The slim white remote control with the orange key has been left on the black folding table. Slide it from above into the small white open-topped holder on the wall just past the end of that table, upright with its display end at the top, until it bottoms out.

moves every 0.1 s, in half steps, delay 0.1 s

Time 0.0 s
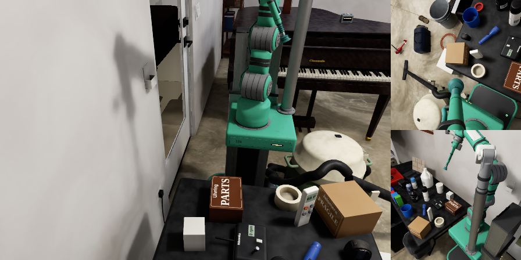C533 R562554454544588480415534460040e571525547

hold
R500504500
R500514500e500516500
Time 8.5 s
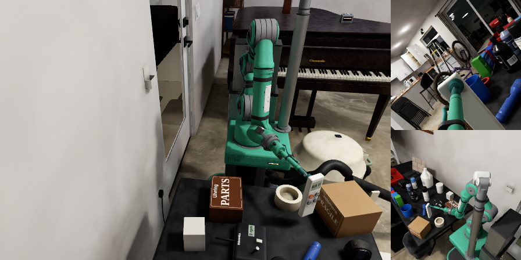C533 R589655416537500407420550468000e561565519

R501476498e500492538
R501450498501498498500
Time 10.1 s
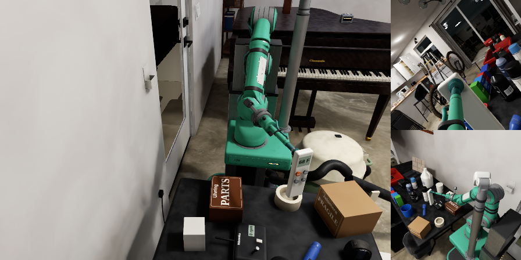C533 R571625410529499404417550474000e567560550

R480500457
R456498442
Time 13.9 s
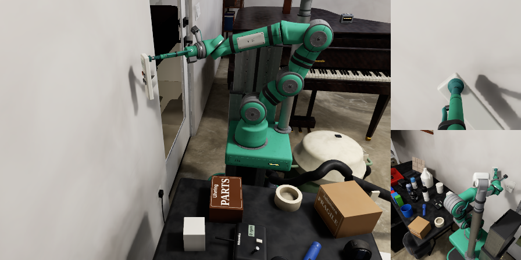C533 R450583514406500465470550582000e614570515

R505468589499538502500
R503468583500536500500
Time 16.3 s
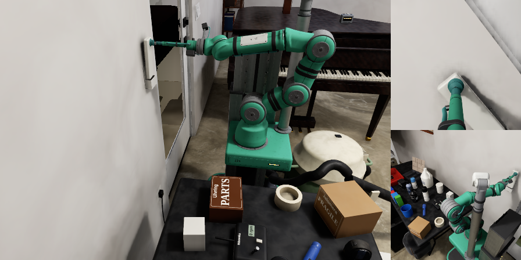C533 R447582552401495514510549586000e613576513

R496522500
R494526499499500497500
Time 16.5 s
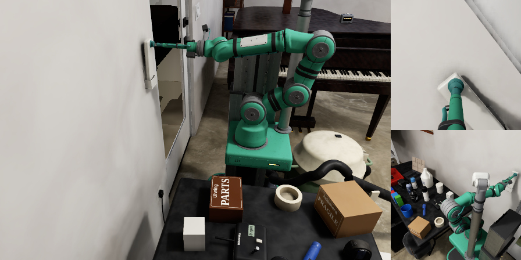C533 R447584552401495514510549586000e613577513

R494526499
R494526499500500496500
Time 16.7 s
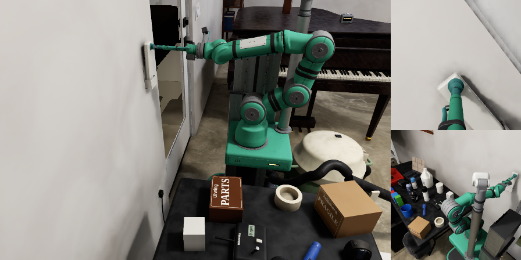C533 R447587552401496514510549586000e612577514

R494522499
R494518499499500497500
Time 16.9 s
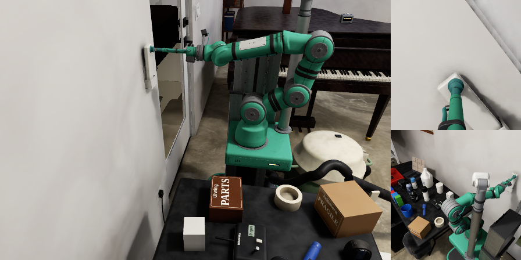C533 R446590552401497514511549586000e612577514

R496514500
Re506526494
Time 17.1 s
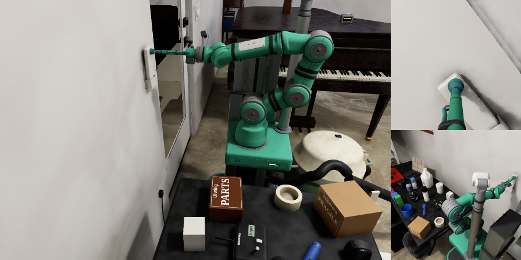C533 R446591552401498514511550586000e612577514

Re506526494
R496506500
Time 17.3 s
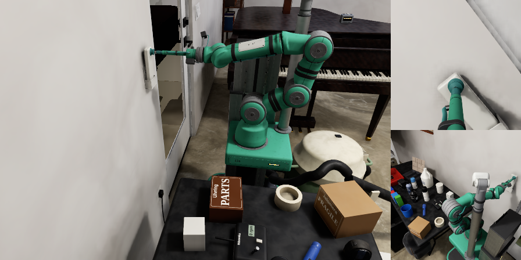C533 R446592552401498514511550586000e612578514

hold
hold
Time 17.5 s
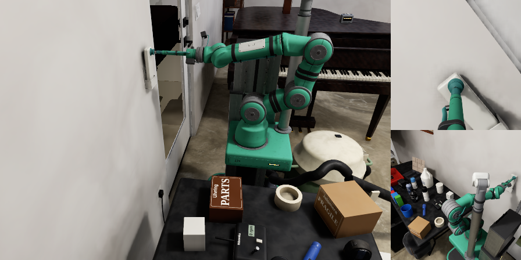C533 R446592552401498514511550586000e612579514

R496506500500500500530
hold
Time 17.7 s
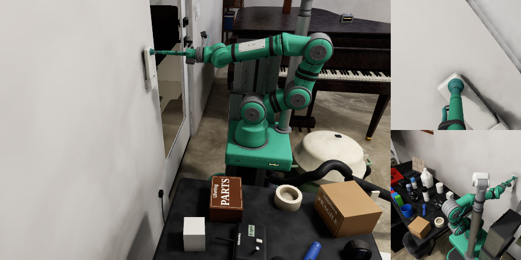C533 R446592552401498514511550586000e612579514

hold
hold
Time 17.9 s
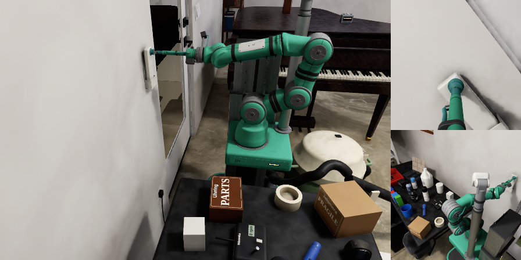C533 R446592553401498514511550586040e612579514

R503498499500500500500
hold
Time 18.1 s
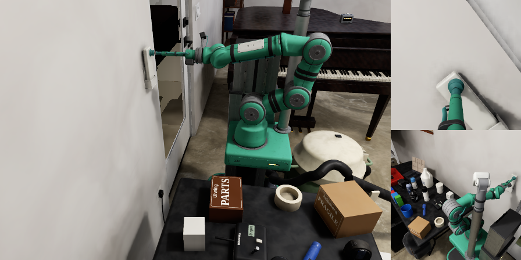C533 R446593553401498514511550586040e612579514

hold
hold
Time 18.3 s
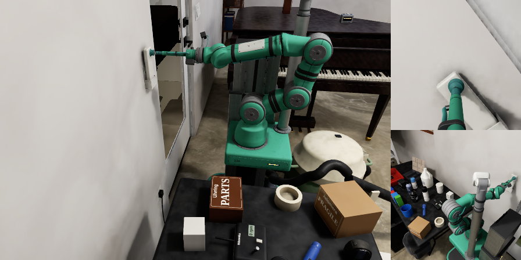C533 R446592553401498514511550586040e612579513

R501500498
R516498495
R533496493
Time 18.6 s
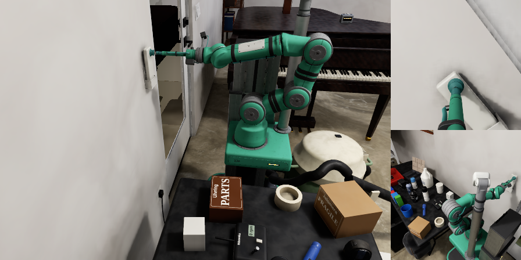C533 R447593552401498514511550586040e614580513

R549492490
R556488489
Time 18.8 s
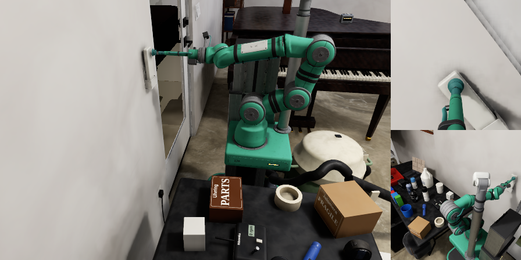C533 R451592552401498514511550586040e619582510

R554480488
R546478491
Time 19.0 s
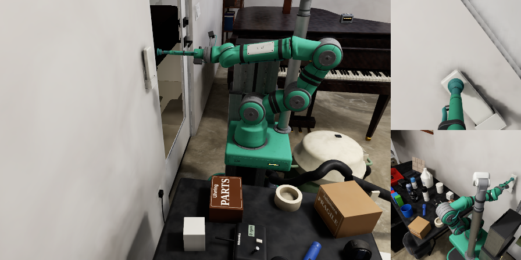C533 R458590551401498514511550586040e625584506

R531480494
R519484494
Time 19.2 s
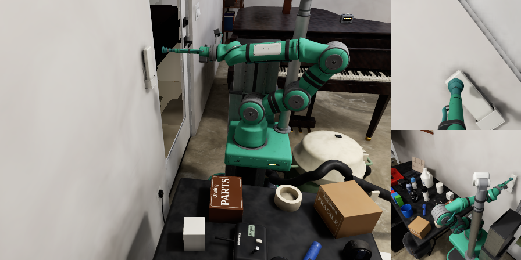C533 R463588550401498515511550586040e628586502

R508490498
hold
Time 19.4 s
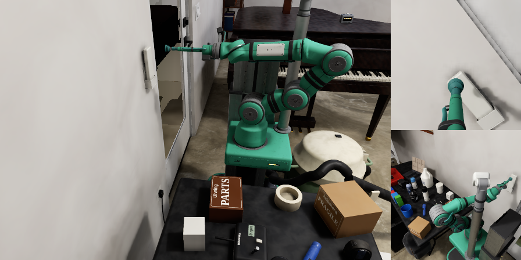C533 R465586549401498514511550586040e629586501

hold
hold
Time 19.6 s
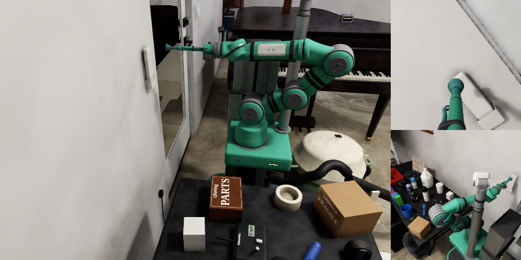C533 R465586549401498514511550586040e629586501

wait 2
R496500500
R495500502
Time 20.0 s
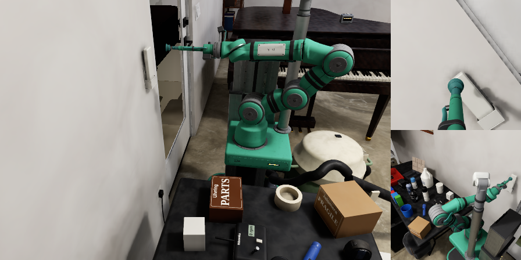C533 R464586549401498514511550586040e628586501

hold
hold
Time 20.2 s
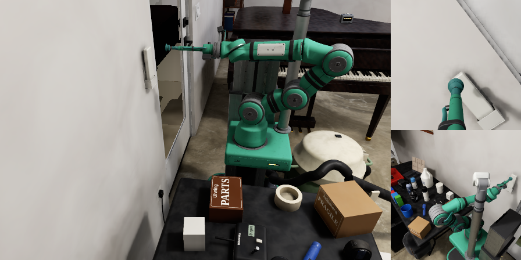C533 R464586550401498514511550586040e628586501

R498498499
hold
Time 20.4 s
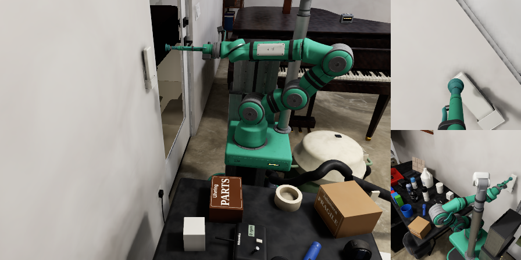C533 R464586550401498514511550586040e628586501

hold
hold
